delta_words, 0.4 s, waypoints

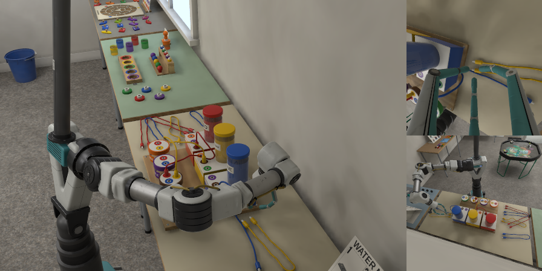R 154 1111 1274, -12 94 33, 1 33 -94, 28, tips 0 -20 199, 18 10 199, -18 10 199. Base. Camera 1224, -2 54 84, 100 3 0

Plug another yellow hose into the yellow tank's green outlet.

R left 5 down 66 near 6 tipaway 8 ccw 26 tipright 4 close 1t500500500i500499500m500500500
